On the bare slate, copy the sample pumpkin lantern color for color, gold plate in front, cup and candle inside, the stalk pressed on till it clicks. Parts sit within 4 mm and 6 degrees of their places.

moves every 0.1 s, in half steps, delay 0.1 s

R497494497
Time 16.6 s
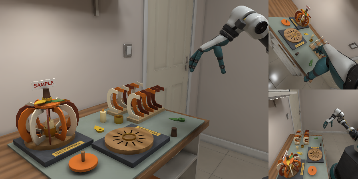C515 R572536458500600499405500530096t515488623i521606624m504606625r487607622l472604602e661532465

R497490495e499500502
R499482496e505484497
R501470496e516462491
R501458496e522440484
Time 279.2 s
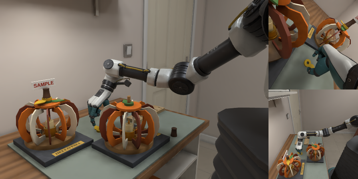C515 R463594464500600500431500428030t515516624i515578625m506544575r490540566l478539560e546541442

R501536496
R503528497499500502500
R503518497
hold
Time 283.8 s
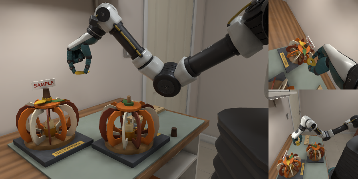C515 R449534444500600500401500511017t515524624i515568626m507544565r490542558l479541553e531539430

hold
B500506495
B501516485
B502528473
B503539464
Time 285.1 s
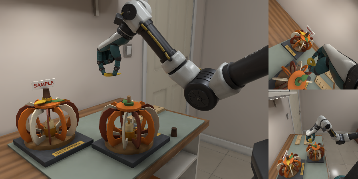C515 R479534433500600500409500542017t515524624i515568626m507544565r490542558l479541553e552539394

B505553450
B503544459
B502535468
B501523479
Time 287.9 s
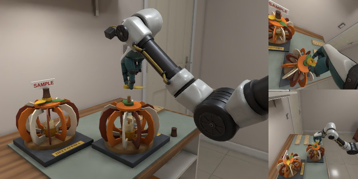C515 R495544429499600500467500594017t515524624i515568626m507544565r490542558l479541553e549545362

R504516508501540498500
R502514507502536501500
R503512505502530501500
R503510503500524500500
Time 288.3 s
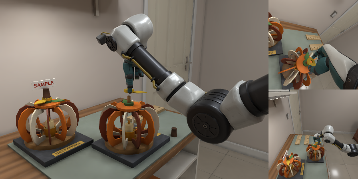C515 R496548431500600500492500600017t515524624i515568626m507544565r490542558l479541553e544544359

R503508503500520500500
R502502501500514500500
R501500498501508498500
R501498498500504500500
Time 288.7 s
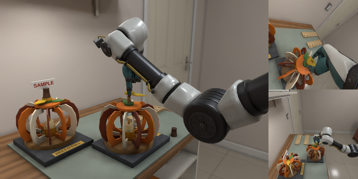C515 R496550432500600500507500600017t515524624i515568626m507544565r490542558l479541553e542544358

hold
hold
R501496496
hold
R499496496
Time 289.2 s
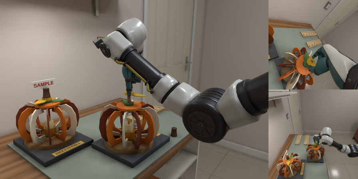C515 R496551432500600500508500600017t515524624i515568626m507544565r490542558l479541553e542543358

R496498494
hold
R497500495
R501502496
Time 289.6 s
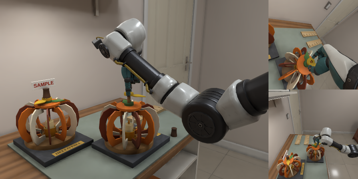C515 R495551432500600500508500600017t515524624i515568626m507544565r490542558l479541553e542543358

R501508496
R501506498
hold
hold
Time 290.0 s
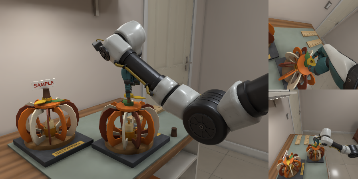C515 R495553432500600500508500600017t515524624i515568626m507544565r490542558l479541553e542544357

R501496496
hold
R501498496
R501502496500498500500
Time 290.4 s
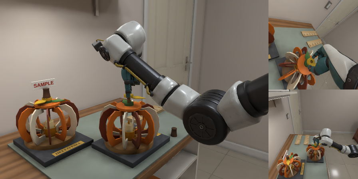C515 R495553432500600500508500600017t515524624i515568626m507544565r490542558l479541553e542544357

R501508496
R501514496500496500500
R501518498500496500500
R501516498
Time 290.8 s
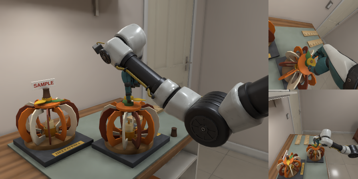C515 R495555432500600499506501600017t515524624i515568626m507544565r490542558l479541553e543545357

R501510496t500506499i501493498
R501504496t500502500i500498500
Rt500499500i500501500
Rt500497500i500503500
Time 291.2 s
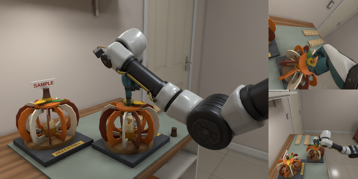C515 R495558432500600499506501600018t515523624i514568626m507544565r490542558l479541553e544546356

Rt500495500i500505500
Rt500489500i500512499m500500502r500499503l500498502
Rt500494500i500509499m500500506r500499505l500499504
Rt500497500i500505499m500500506r500500504
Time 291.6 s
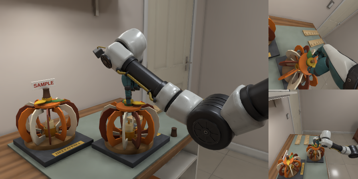C515 R495558432500600499506501600029t515516625i514576626m506544566r490541560l479540554e544546356

Rt500501500i501500500m500500506r500500503l500500503
Rm500500504r500500502
Ri500499500r500500502l500500502
R501490496i500499500r500500502
